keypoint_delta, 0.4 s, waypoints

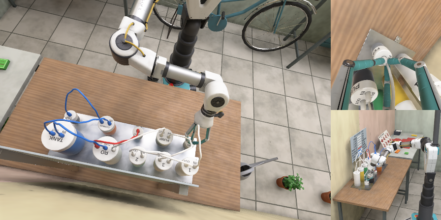R 231 801 180, -7 93 -36, -19 -37 -91, 7, tips 0 -9 198, 7 6 199, -7 8 199. Base. Camera 909, 12 92 38, 99 -13 0

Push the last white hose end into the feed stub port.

R500495498499499498501503506t500494500i504500499m496498499 B500500500
